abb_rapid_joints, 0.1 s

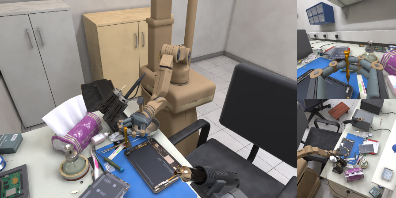R joints 50 60 84 29 -65 102, 403 -474 850, 50 -86 1, -86 -50 0, 2, tips 0 -7 107, 10 9 110, -10 9 111. Torso joints 274. Camera 892 -659 1337, -73 40 -55, 49 87 0
MoveAbsJ [50.5,60.3,84.3,29.0,-65.5,101.6], vmax, fine, tool0;
g_MoveTo 2.3;
Set_thumb [0.0,-7.3,106.8];
Set_index [9.7,9.5,110.0];
Set_middle [-9.7,9.4,110.5];
Set_torso [274.3];

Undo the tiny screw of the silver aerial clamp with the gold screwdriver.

MoveAbsJ [42.2,64.6,74.1,57.7,-66.8,83.4], vmax, fine, tool0;
g_MoveTo 0.0;
Set_thumb [0.0,7.9,90.6];
Set_index [9.7,-2.4,104.1];
Set_middle [-9.7,-3.1,104.6];
